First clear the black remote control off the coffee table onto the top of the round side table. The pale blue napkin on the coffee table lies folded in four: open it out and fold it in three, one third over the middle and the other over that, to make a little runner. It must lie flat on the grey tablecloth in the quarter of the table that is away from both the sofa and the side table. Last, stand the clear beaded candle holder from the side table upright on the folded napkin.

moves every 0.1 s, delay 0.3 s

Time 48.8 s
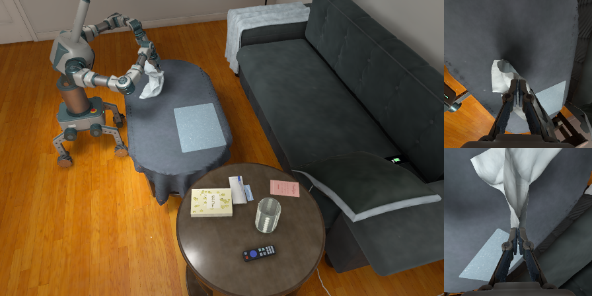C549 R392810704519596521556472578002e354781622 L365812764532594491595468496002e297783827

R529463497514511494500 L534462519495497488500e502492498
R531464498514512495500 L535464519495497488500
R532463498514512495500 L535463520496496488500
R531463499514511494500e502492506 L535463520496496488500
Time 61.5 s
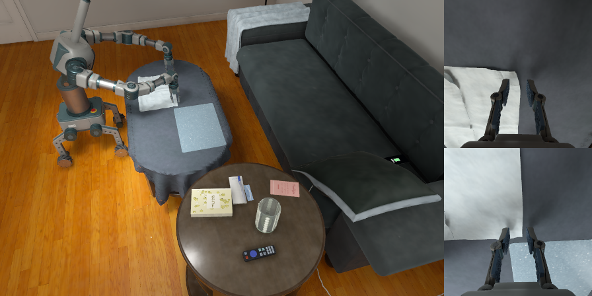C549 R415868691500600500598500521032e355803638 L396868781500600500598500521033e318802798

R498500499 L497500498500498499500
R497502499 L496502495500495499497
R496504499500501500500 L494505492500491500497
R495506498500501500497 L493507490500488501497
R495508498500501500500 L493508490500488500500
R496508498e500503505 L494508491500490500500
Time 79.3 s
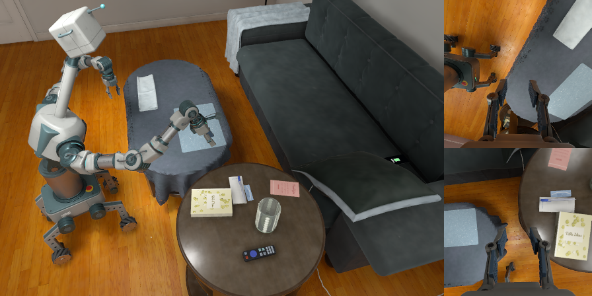C549 R488763492542591507518500402045e405758460 L336800620501600500575500566042e269771662

B489430515
B489431515
B489432514
B489434514
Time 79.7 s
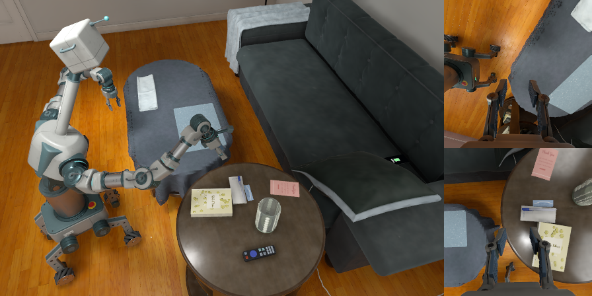C549 R501763472541591509522500403045e419758436 L342800593501600500572500569042e273771632

B489436514
B490438513
B490440513
B490442512
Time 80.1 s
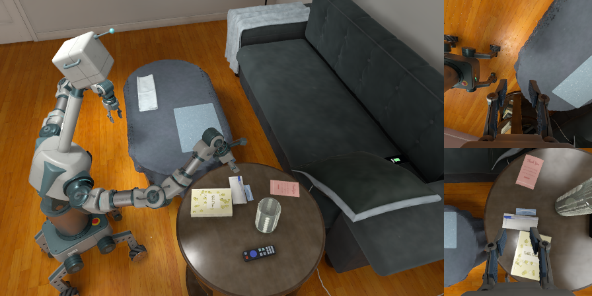C549 R514763454541591511527500404045e434758415 L350800568500600500569500572042e279771604

B491445512
B491447511
B492450511
B492453510
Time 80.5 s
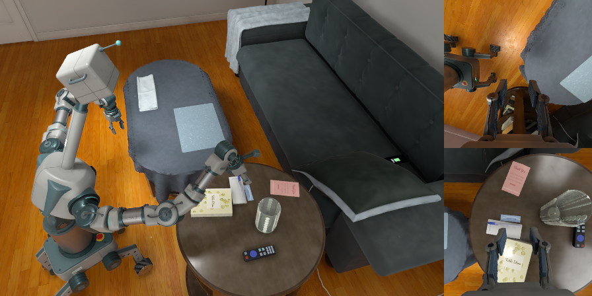C549 R526763439540591513530500405045e448758396 L357800547500600500566500575042e285771579

B492456509
B493458509
B494461509
B494464508
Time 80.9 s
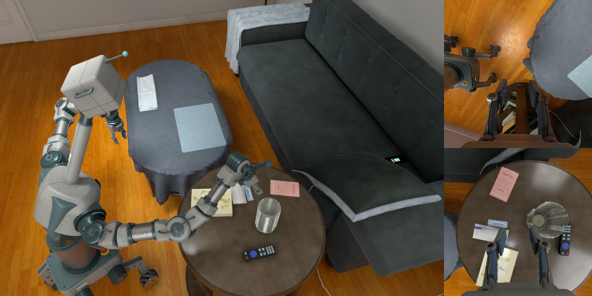C549 R536763427540591514533500406045e460758381 L364800529500600500564500577042e291771558

B494468506
B495471506
B496475505
B496478505
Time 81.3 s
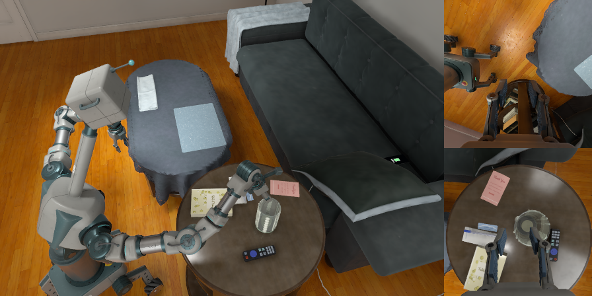C549 R543763419539591515536500407045e469758370 L369800517500600500562500578042e296771542

B497482504
B497485503
B498489502
B499492502
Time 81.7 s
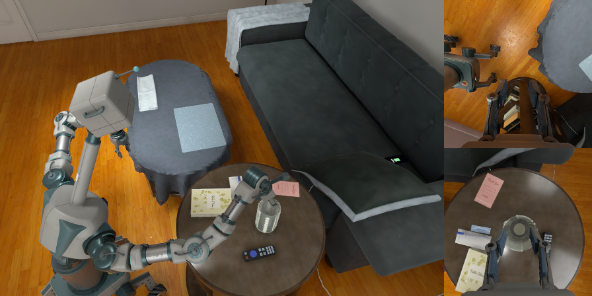C549 R549763413539591516537500407045e476758362 L373800508500600500561500579042e300771532

hold
hold
hold
hold
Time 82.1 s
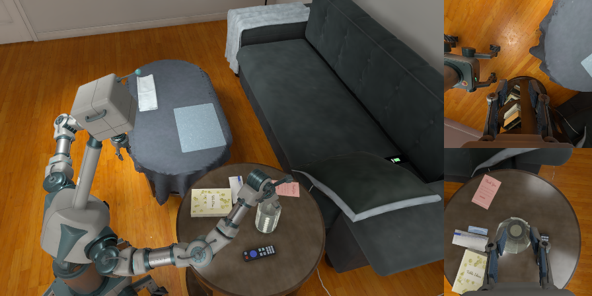C549 R552763410539591516538500407045e479758359 L375800503500600500560500580042e302771527

hold
hold
R499501496
R499505492500501500500
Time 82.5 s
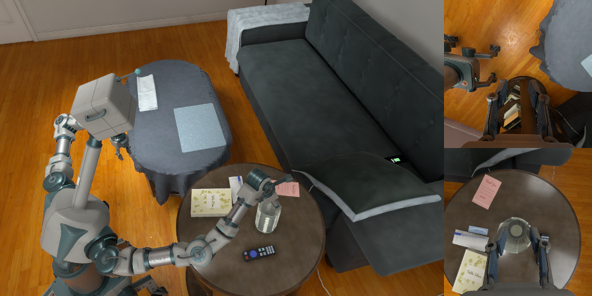C549 R551763410539591516538500407045e479758359 L375800504501600500560500580042e302771527

R501511485500503500500
R502515481500503500495
R501518483500502500500
R500520489500502500489
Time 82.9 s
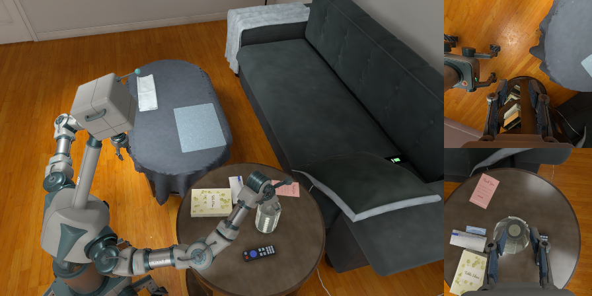C549 R552765408539591515537500407045e479759357 L375800504501600500560500580042e302771527

R499521494
R499520498
R499516499
R498510500
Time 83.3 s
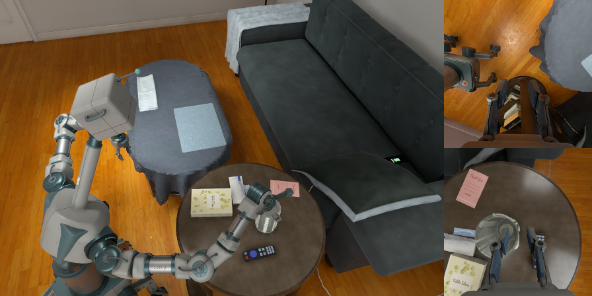C549 R553774402540591514533500406034e480766349 L375800504501600500560500580042e302771527

R498504500
R499499500501500500497
R499498500
R498498500500500500468
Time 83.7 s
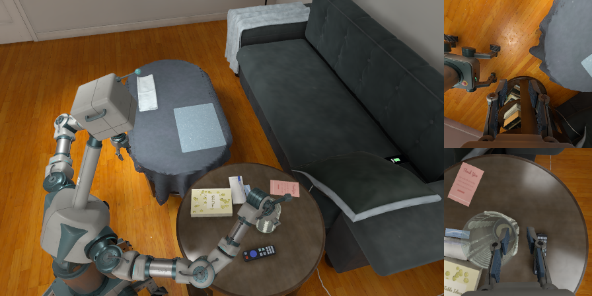C549 R553780401540591514533500406034e481771345 L375800504500600500560500580042e302771527

hold
hold
hold
hold
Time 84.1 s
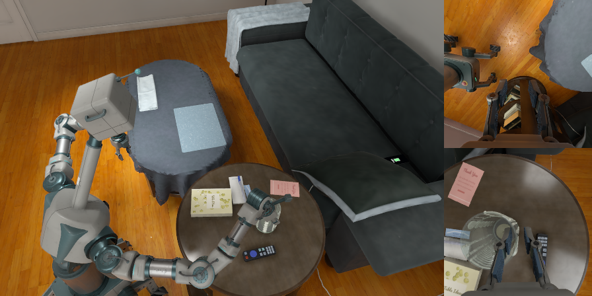C549 R553781401540591514533500406016e481771345 L375800504500600500560500580042e302771527

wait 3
R498497500
hold
hold
R498494500
R498491500
R498484500
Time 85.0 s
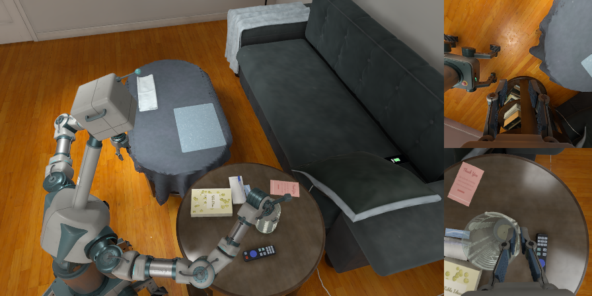C549 R552781402540591514533500406009e481771345 L375800504500600500560500580042e302771527

R498478499
R498471499
R498469500
R501473500
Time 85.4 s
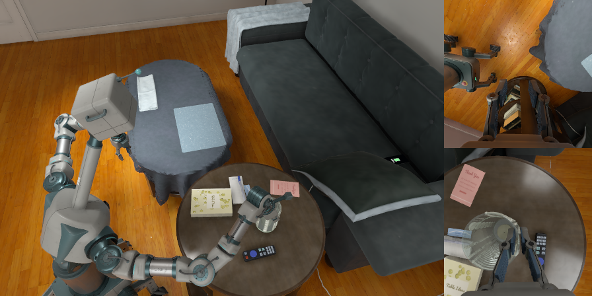C549 R553777401540591514533500406009e481769346 L375800504500600500560500580042e302771527

R504479499
R506486498501501499500
R505492498
R502496499
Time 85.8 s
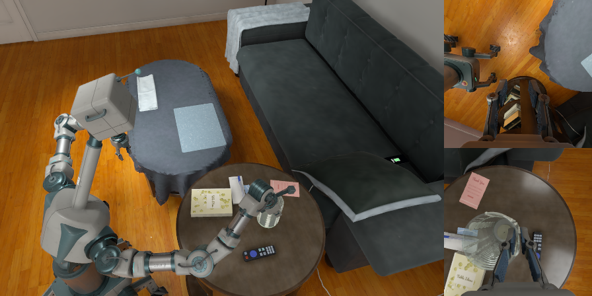C549 R554766401539591514533500406009e480763352 L375800504500600500560500580042e302771527

hold
hold
hold
hold
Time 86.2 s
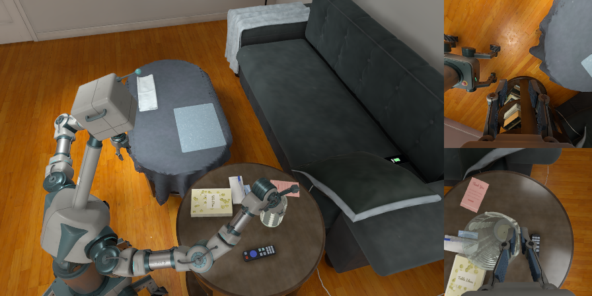C549 R556765401540591514532500405009e479760355 L375800504500600500560500580042e302771527

B500502501
B502508504
B504517508
R495495503500500500500 B505527513
R494493504 B507535517
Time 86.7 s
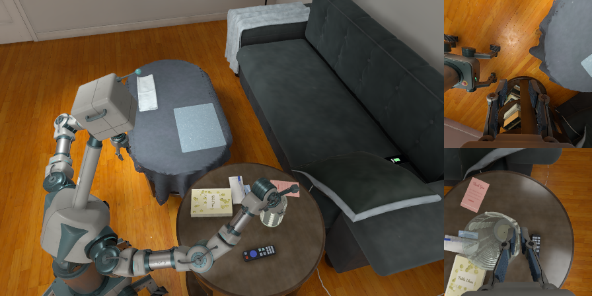C549 R556765401540591514533500406009e479760355 L375800504500600500560500580042e302771527

B508542521
B509549524
B510554527
B512559530
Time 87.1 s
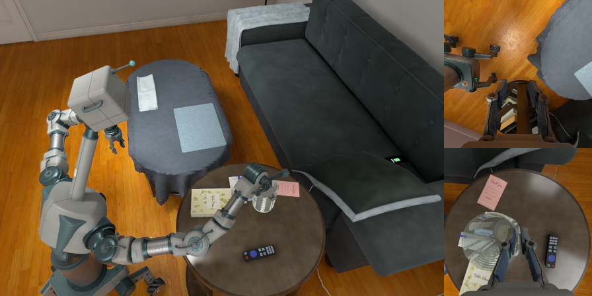C549 R548764422539591516537500407009e474759370 L362800517500600500556500583042e289771535

B512562532
B512565533
B512567534
B512568535
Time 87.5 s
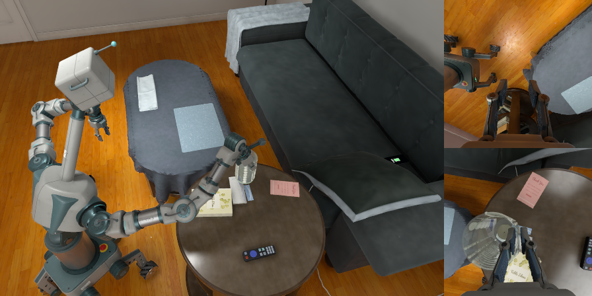C549 R529764462538591519545500411009e461759402 L336800540500600500549500587042e264771551

B512566534
B512565533
B511562532
B510557529
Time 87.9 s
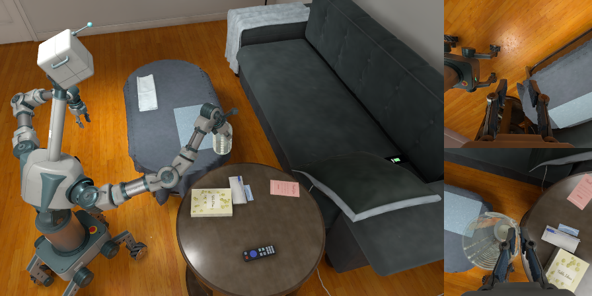C549 R503764507536591523554500416009e442759440 L302800564501600500539500592042e230771568

B510551526
B509545523
R501499498501500501500 B508538520
R501499497 B506530516
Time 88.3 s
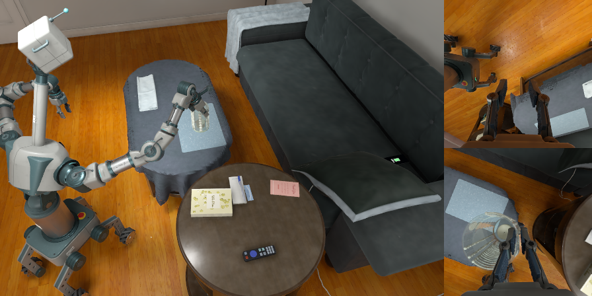C549 R475764545534591526561499421009e420760473 L270800583501600500531500595042e197771580

B504522512
B503513507
B502505504
B506500508
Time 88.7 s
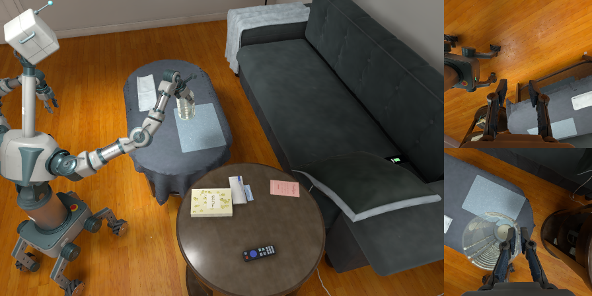C549 R456764567532591527566500425009e405760493 L250800593501600500525500597042e176771587

B514499519
B524501533
B532502545
B540503556
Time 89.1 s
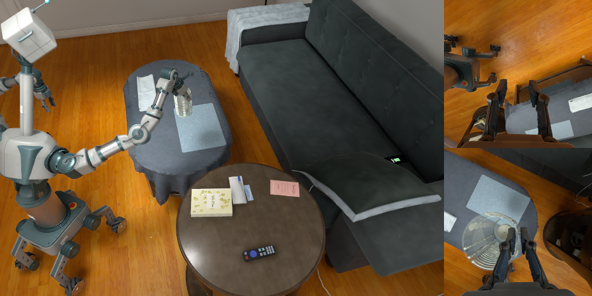C549 R454764573531591529568501426009e402760499 L247799595500600501523499597042e171771588

B546503564
B550502569
B552502573
B552502574
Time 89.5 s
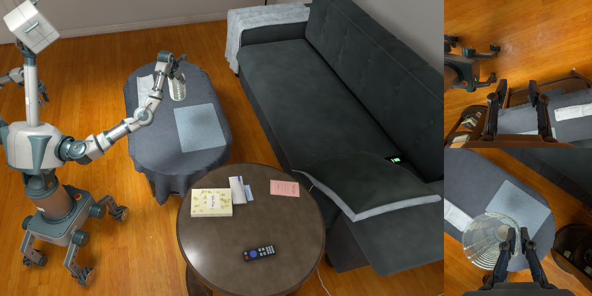C549 R440765616526591533578500438009e400760531 L232800606500600500508500600042e160771587

B551502572
B547503567
B542502560
B536501551
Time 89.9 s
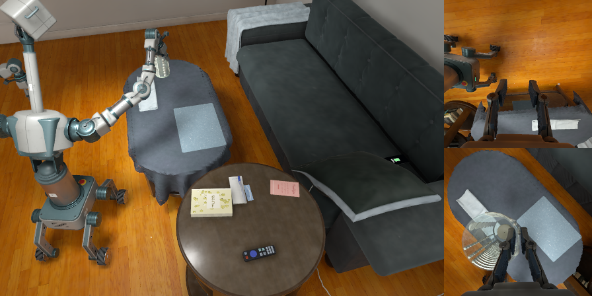C549 R409765675518591538590500456009e389759582 L209800619500600500486500599042e142771584

B528501540
B519501527
B510500514
hold
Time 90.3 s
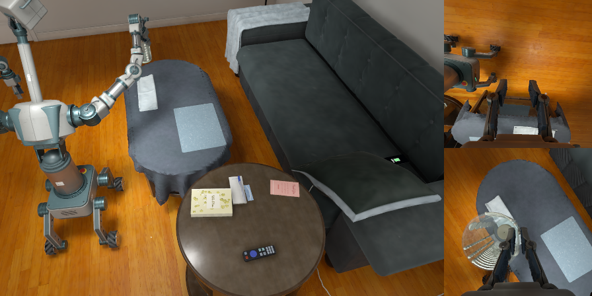C549 R376764714512591540596500472009e371759622 L188800625501600500469500595042e128771578

hold
hold
hold
hold
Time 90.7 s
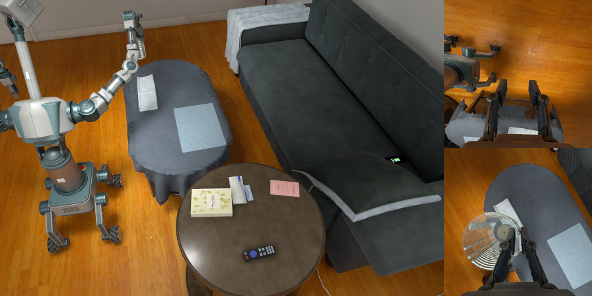C549 R368764722510591541597500476009e365760633 L183800625500600500465500594042e124771576

hold
R499497498
R499502498
R498509498
R498519498
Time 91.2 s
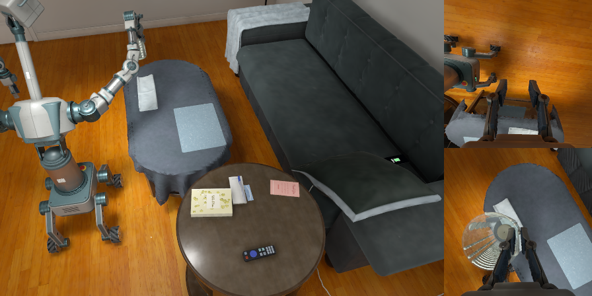C549 R368765722510591541597500476009e365760633 L184800625500600500465500594042e125771576

R498529498
R499538498
R498543498
R497545498
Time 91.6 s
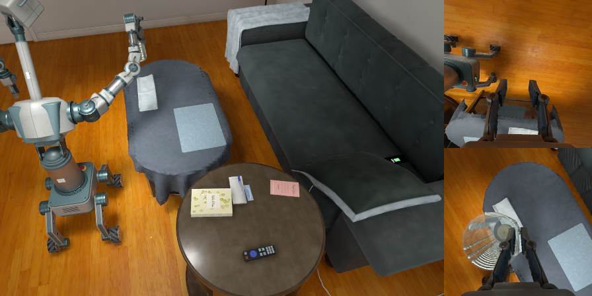C549 R368770722510591541597500476009e368764632 L184800625500600500465500594042e125771576

R497546498e510522493
R498546499e508519494
R499546498e506520495
R498546498e504520496
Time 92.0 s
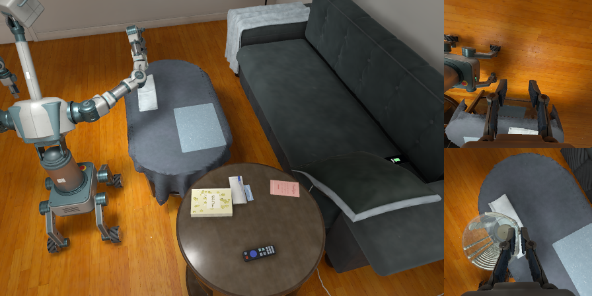C549 R368790722510590541597500476009e375776628 L184800625500600500465500594042e125771576

R498545499500499501500e502518498
R498545499e501518498
R498545499e500517498
R498539498
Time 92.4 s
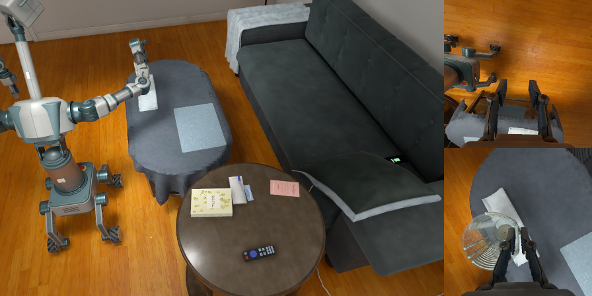C549 R367812722510590541597500476009e379785624 L184800625500600500465500594042e125771576

R498531498
R499521498
R499512498
hold
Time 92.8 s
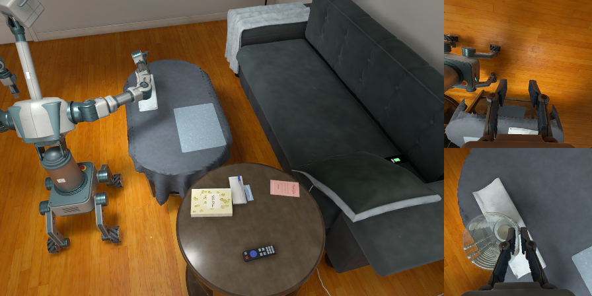C549 R367833722510591541597500477009e381792622 L184800625500600500465500594042e125771576

R499497498
R499496499
hold
hold
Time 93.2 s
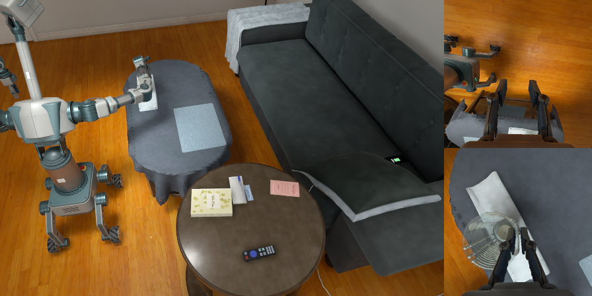C549 R367841722510591541597500477009e381795621 L184800625500600500465500594042e125771576

R499499499
R500503499
R500506499
R500505499
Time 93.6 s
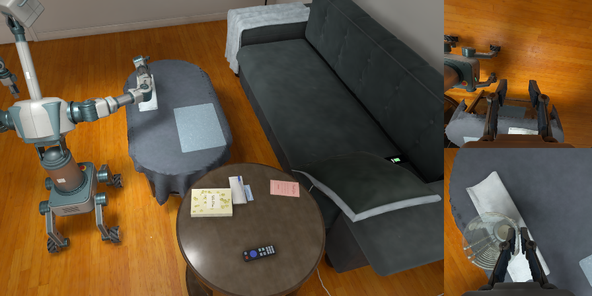C549 R367841722510591541597500477009e381795622 L184800625500600500465500594042e125771576

R501504499
R501504499
hold
R499500498500501500500
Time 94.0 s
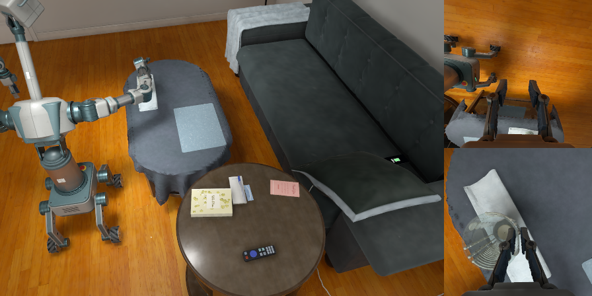C549 R367844723510591541597500477009e380796622 L184800625500600500465500594042e125771576

hold
hold
R500501499500500500526
hold
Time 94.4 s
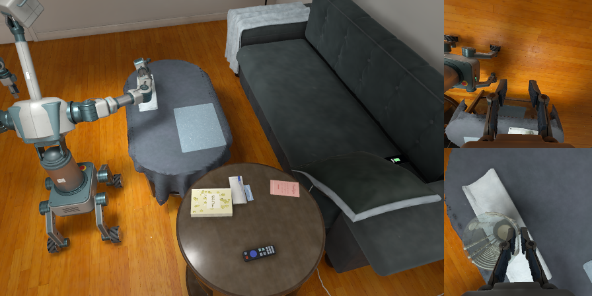C549 R367845723510591541597500476009e380796622 L184800625500600500465500594042e125771576

hold
hold
hold
hold
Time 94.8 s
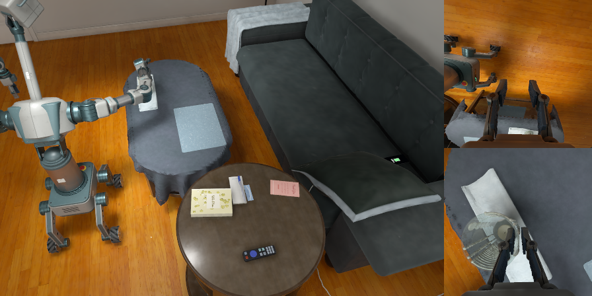C549 R367846722510591541597500476018e380797622 L184800625500600500465500594042e125771577

R499497499
R499492499
R500485499
R500474499
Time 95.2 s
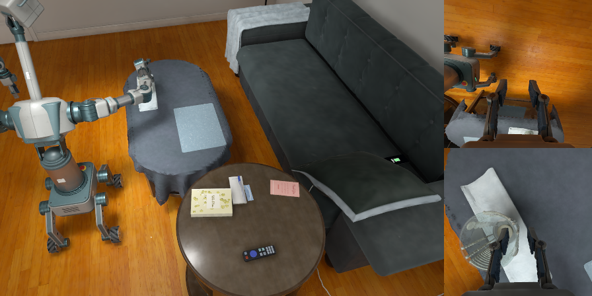C549 R367846722510591541597500476036e380797622 L184800625500600500465500594042e125771577

R499465498
R497462495
R494464490e501487501
R487470478
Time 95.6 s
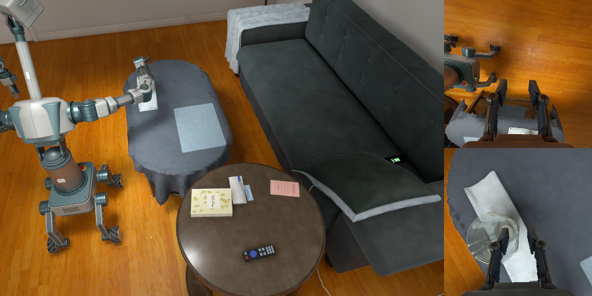C549 R367840723510590541597500476036e381795622 L184800625500600500465500594042e125771576

R480475466
R475481459
R473483457
R473484457
